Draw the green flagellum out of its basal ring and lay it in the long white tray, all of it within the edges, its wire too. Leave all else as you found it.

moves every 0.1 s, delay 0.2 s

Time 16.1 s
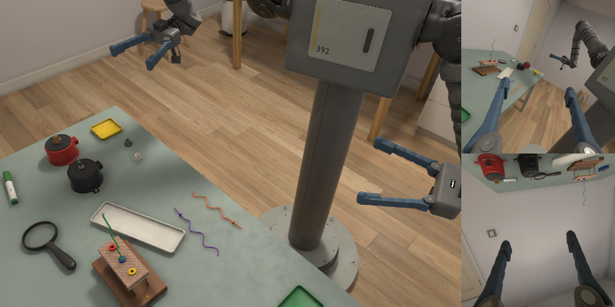C544 R429626476445507417583500444124e451543504 L569632377411507545542476587124e664671410

hold
R500500500508499512500
R500500500520498530500
R500500500531496546500
R500500500537495553500
R500500500539495555500
R500500500539495556500
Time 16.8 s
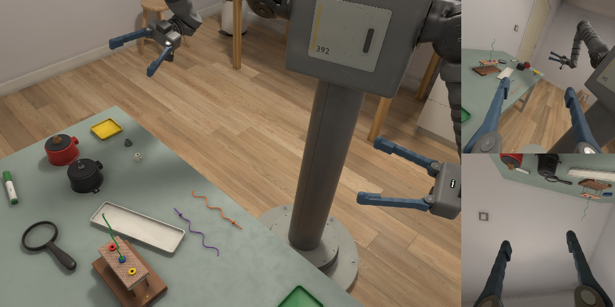C544 R429626476445507417569559459124e452541510 L569632377411507545542476587124e664671410

R500500501539495556500e504496517
R500500501539495557500e503498512
R500500500539495557500e501500504
R500500500539495556494e500500500
R500502493534493547500e500498486
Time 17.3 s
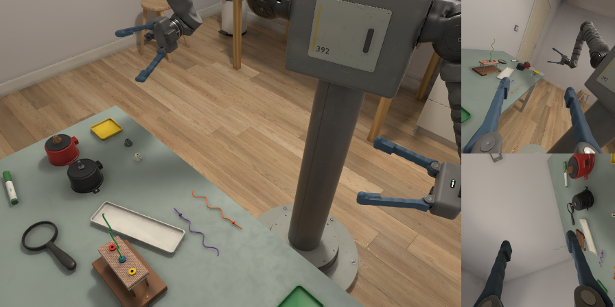C544 R429625476445507417496599511124e453540517 L569632377411507545542476587124e664671410

R500504482527491532484e502494470
R501507466521488520500
R501509452518487513480
R501511444517487511500
R501513440517486510489
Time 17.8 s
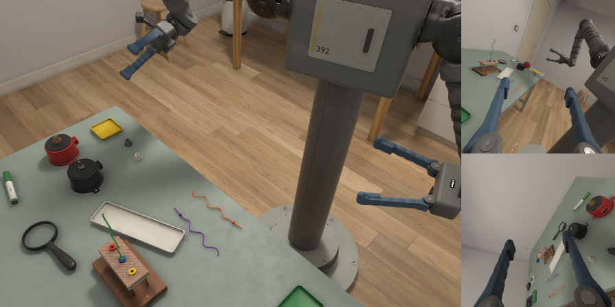C544 R429628464454515413452579539097e454537504 L569632378411507545542476587124e664671410

R501513439516486511500
R501513439516485511489
R502513439515485511500
R502513439514484511489
R502513440513484511500e535509439
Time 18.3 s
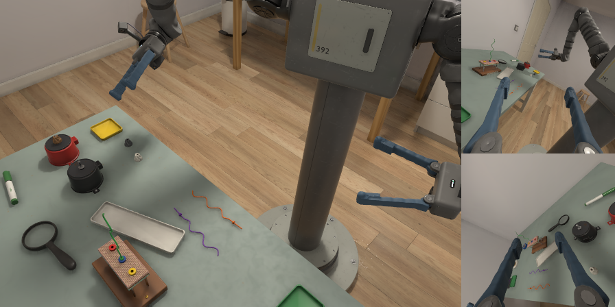C544 R430633441468528409433561542076e464537472 L569632377411507545542476587124e664671410

R502513440513484512489e535511445
R502513440512483512500e537516446
R502514440512483512489e542528438
R502515441511482512500e548543433
R504515440510482511491e546546440
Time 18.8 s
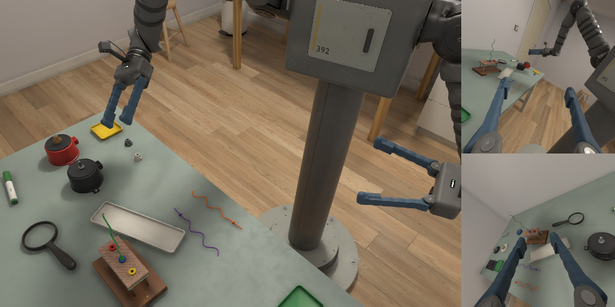C544 R430639413487542410413538531045e479543447 L569632377411507545542476587124e664671410

R505516440509481511500
R504516440508481511500
R504516441507481511500
R504517442507480511500
R505518443506480511500
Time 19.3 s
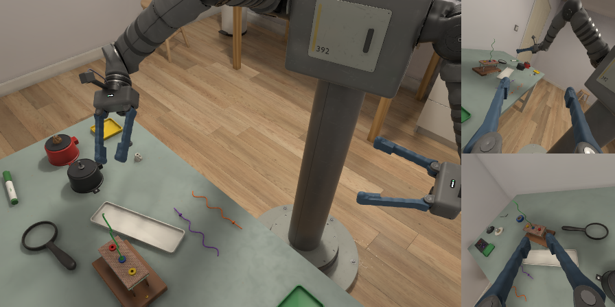C544 R432646389503552414403522510036e493560429 L569632377411507545542476587124e664671410

R505520444505480511500
R507521447505479510500
R508521453504479510500
R507519463503479510500
R506516474502479509500
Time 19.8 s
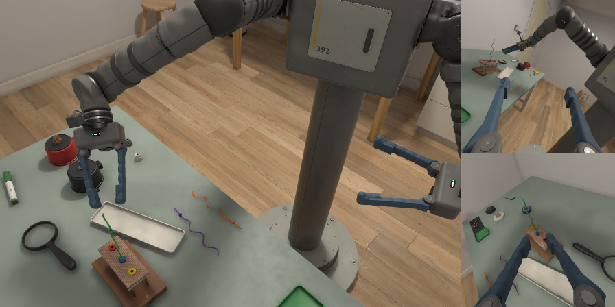C544 R436654365521560423402508479036e494573424 L569632377411507545542476587124e664671410

R503511485502483507500
R501506493501490504500
hold
R500500500
hold
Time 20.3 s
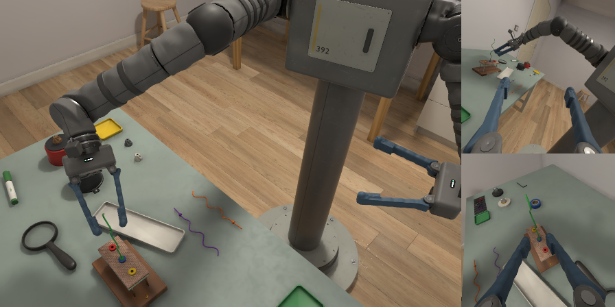C544 R438659358532564430409500459036e489581425 L569632377411507545542476587124e664671410

hold
R503507493500500500494
R506514487500500500486e501509499
R508519482
R508518482500501500482
R506515485
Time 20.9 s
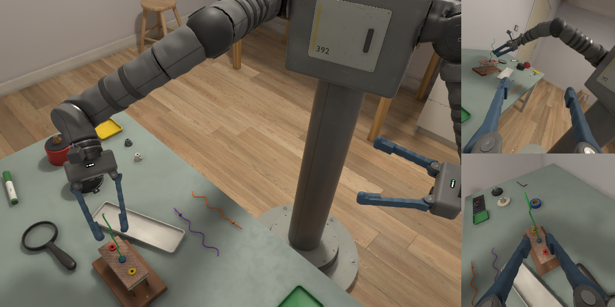C544 R439662355532564430409500458022e489583424 L569632377411507545542476587124e664671410

R505511489
hold
hold
hold
R500500500500500500484
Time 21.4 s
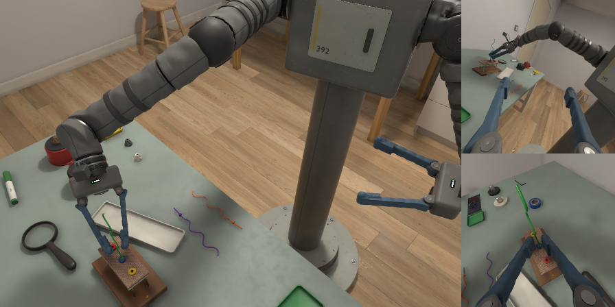C544 R441667351531564430409500459016e490587424 L569632377411507545542476587124e664671410

hold
hold
hold
hold
hold
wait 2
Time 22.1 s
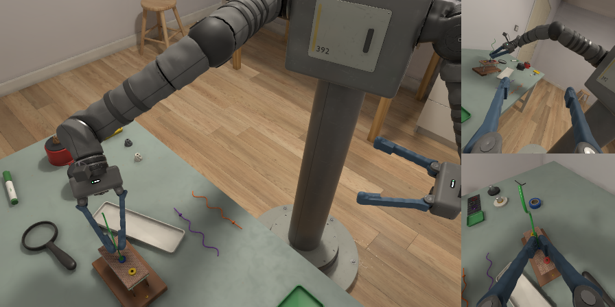C544 R441667350531564430409500459002e490587424 L569632377411507545542476587124e664671410

R500496500
R500491500
R500485500
R500481500
R500479500
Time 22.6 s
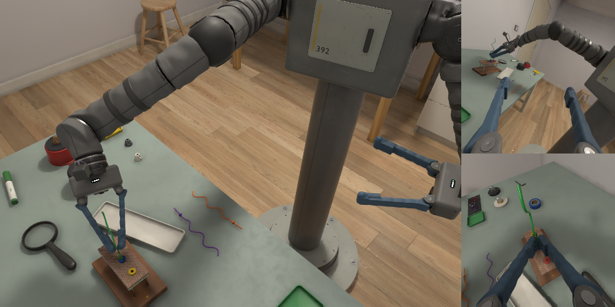C544 R441665350531564430409500459002e491585424 L569632377411507545542476587124e664671410

R500478500
R500484500
hold
hold
hold
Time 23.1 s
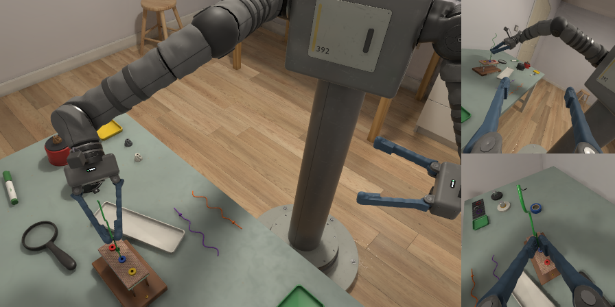C544 R441657351531565430409500459002e492581423 L569632377411507545542476587124e664671410

hold
R502499512503504494500
R505499526507509488500
R507501542509512484500e504482501
R509506552511512482500e502482503
R509515556511512482500e498488504
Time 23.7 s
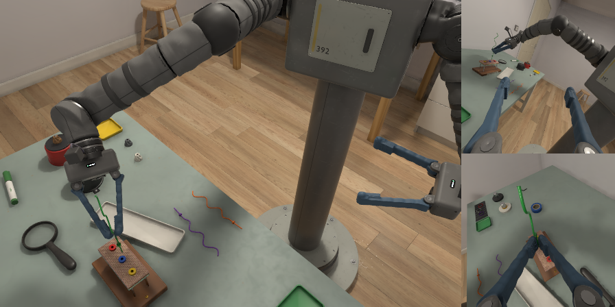C544 R442657356532565431407509466002e494578423 L569632377411507545542476587124e664671410

R510524555512512482500e494497503
R508529545512513482500
R506529533513514481500
R504521519516523474500
R502511509520532467500
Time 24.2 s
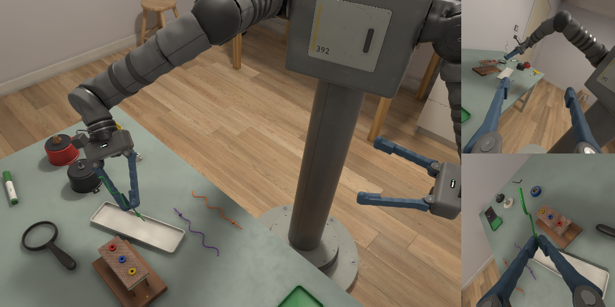C544 R445664377536567435408537488002e492576424 L569632377411507545542476587124e664671410

R501504503522539463500
R500501501523542461500e505508496
R500500500523543460500e505508497
R500501500523542461500e504508497
R500508499520534468500
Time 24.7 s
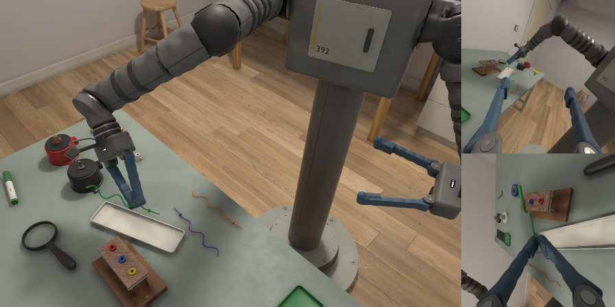C544 R446668381538568437452572550002e493581423 L569632377411507545542476587124e664671410

R500516500516525476500
R500526500513518481500
R500531501512515483500
R500534501512514484500
R501533501513514485500
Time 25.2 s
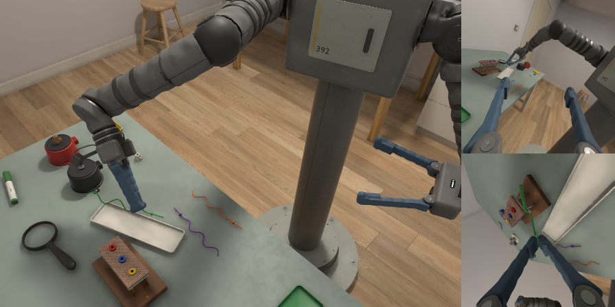C544 R446674381540569440501566576002e492589423 L569632377411507545542476587124e664671410

R501528500513515486500
R501521500512514487500
R500513500508510491500
R500506501504505495500
hold
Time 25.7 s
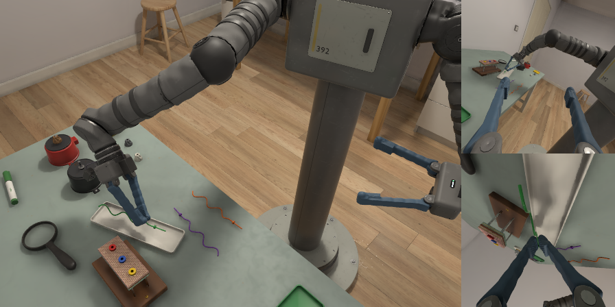C544 R446687381543571444531546583002e490599424 L569632377411507545542476587124e664671410

hold
R500500500
R500500500501500500500
hold
hold
hold
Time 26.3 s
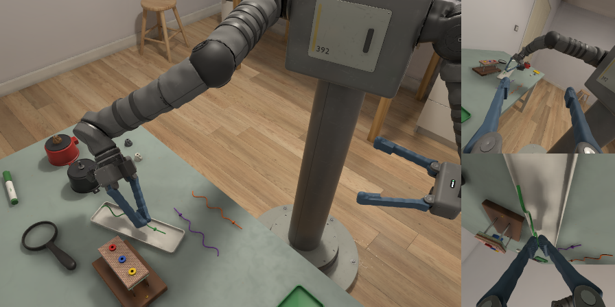C544 R446687381544571445533544583002e490599424 L569632377411507545542476587124e664671410

R500506500
R500511500
R500513500
R500511500499501500500
hold
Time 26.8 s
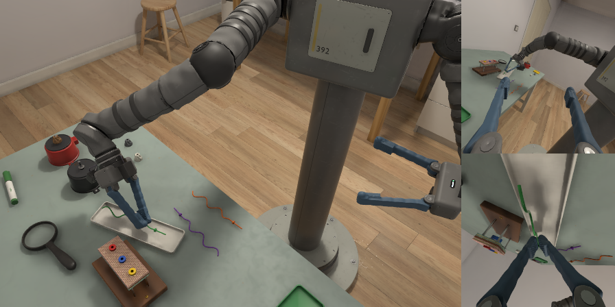C544 R446690381544571445533544584002e490602424 L569632377411507545542476587124e664671410

hold
hold
hold
R500500500500500500510
hold
hold
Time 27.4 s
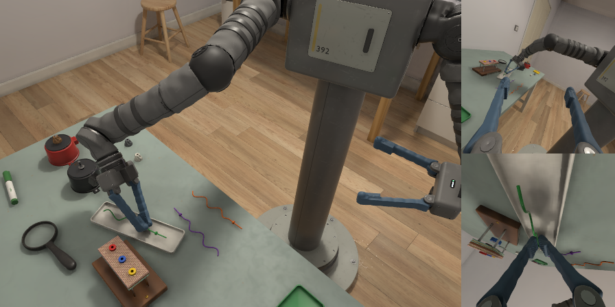C544 R446692381543571444534544583002e490603424 L569632377411507545542476587124e664671410

hold
hold
hold
R500497500500500500506
R499491501e499490499
R498479503500500500517
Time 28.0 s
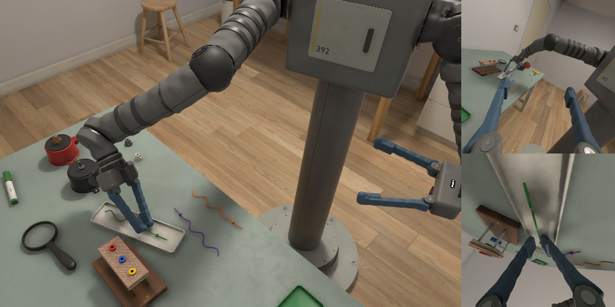C544 R446692381543571444534544583016e490603424 L569632377411507545542476587124e664671410

R495466507
R491453512501500500527
R486446518
R483447521
R483456521
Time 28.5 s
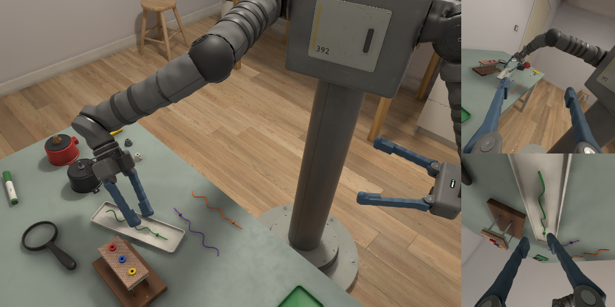C544 R444679384543571444534544583059e490591424 L569632377411507545542476587124e664671410

R487469517e487476509
hold
hold
hold
hold
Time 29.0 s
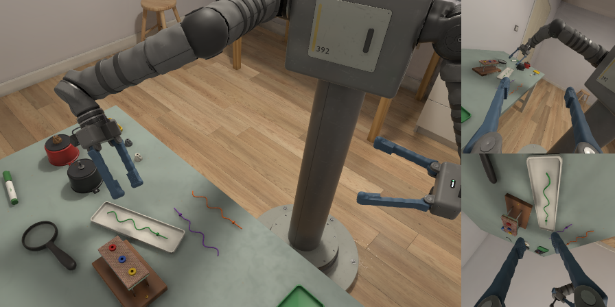C544 R439664391543571445534544583060e486582426 L569632377411507545542476587124e664671410

hold
hold
hold
hold
hold
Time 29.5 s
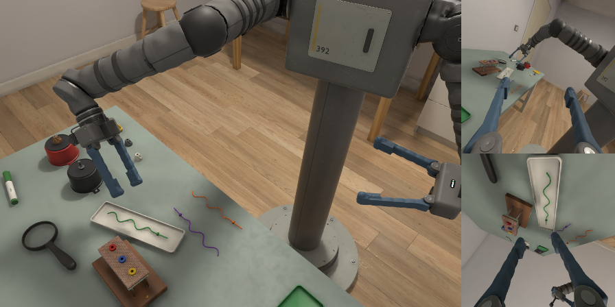C544 R439664391543571445534544583060e486582426 L569632377411507545542476587124e664671410

hold
hold
hold
hold
hold
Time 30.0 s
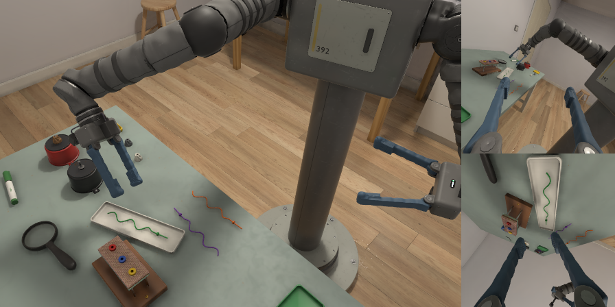C544 R439664391543571445534544583060e486582426 L569632377411507545542476587124e664671410

hold
hold
hold
hold
hold
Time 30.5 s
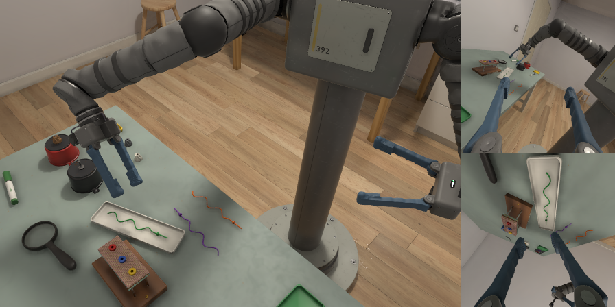C544 R439664391543571445534544583060e486582426 L569632377411507545542476587124e664671410

done
